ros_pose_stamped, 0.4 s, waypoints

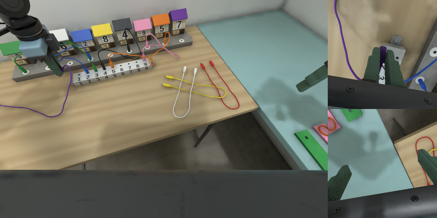R 428 -391 185, 8 1 -100, -7 100 1, 110. L 561 360 101, -4 7 -100, 95 33 -2, 10. Base. Head 0 60. Camera 213 0 442, 50 0 -87, 0 -100 0
right_pose: {position: {x: 0.4278, y: -0.3909, z: 0.1849}, orientation: {x: -0.037, y: 0.999, z: 0.004, w: 0.038}}
right_gripper: {position: 0.1100}
left_pose: {position: {x: 0.5608, y: 0.3595, z: 0.1010}, orientation: {x: -0.581, y: -0.813, z: -0.016, w: 0.038}}
left_gripper: {position: 0.0097}
base: {forward: 0.0000, left: 0.0000, turn_left: 0.000}
head: {pan: 0.001, tilt: 1.052}

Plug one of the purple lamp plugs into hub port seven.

right_pose: {position: {x: 0.4278, y: -0.3909, z: 0.1848}, orientation: {x: -0.037, y: 0.999, z: 0.004, w: 0.038}}
left_pose: {position: {x: 0.5847, y: 0.3013, z: 0.1031}, orientation: {x: -0.409, y: -0.911, z: 0.032, w: -0.047}}
left_gripper: {position: 0.0000}
base: {forward: 0.0001, left: 0.0000, turn_left: 0.000}
head: {pan: -0.002, tilt: 1.051}
